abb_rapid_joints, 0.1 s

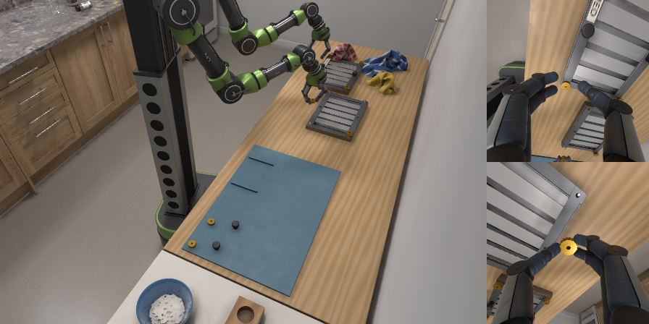R joints -38 20 85 -10 -66 -164, 545 114 968, 0 1 -100, -92 -39 0, 17, tips 0 -18 145, 12 17 146, -12 15 146. L joints 34 15 97 23 -79 147, 541 471 999, 0 0 -100, 100 -4 0, 30, tips 0 24 145, 12 -23 146, -12 -23 147. Torso joints 737. Base. Camera 514 -1302 1904, -14 71 -69, 98 20 0
T_ROB_R: MoveAbsJ [-38.0,19.9,85.3,-10.5,-66.4,-163.7], vmax, fine, tool0;
T_ROB_R: g_MoveTo 17.2;
T_ROB_R: Set_thumb [0.0,-18.4,144.6];
T_ROB_R: Set_index [11.5,16.7,146.2];
T_ROB_R: Set_middle [-11.5,15.0,146.2];
T_ROB_L: MoveAbsJ [33.7,15.0,97.4,22.9,-79.1,146.5], vmax, fine, tool0;
T_ROB_L: g_MoveTo 29.7;
T_ROB_L: Set_thumb [0.0,24.0,145.4];
T_ROB_L: Set_index [11.5,-22.7,146.5];
T_ROB_L: Set_middle [-11.5,-23.0,146.6];
Set_torso [737.1];
Set_base [0.0,0.0,0.0];

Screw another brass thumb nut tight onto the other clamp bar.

T_ROB_R: MoveAbsJ [-38.3,20.3,84.7,-10.7,-66.3,-163.5], vmax, fine, tool0;
T_ROB_R: g_MoveTo 2.5;
T_ROB_R: Set_thumb [0.0,-7.1,140.6];
T_ROB_R: Set_index [11.5,5.8,142.3];
T_ROB_R: Set_middle [-11.5,5.5,142.6];
T_ROB_L: MoveAbsJ [34.0,15.3,96.7,23.2,-78.9,146.2], vmax, fine, tool0;
T_ROB_L: g_MoveTo 29.8;
T_ROB_L: Set_thumb [0.0,23.4,145.4];
T_ROB_L: Set_index [11.5,-22.3,146.4];
T_ROB_L: Set_middle [-11.5,-23.1,146.5];
Set_base [-5.6,-22.8,-3.4];
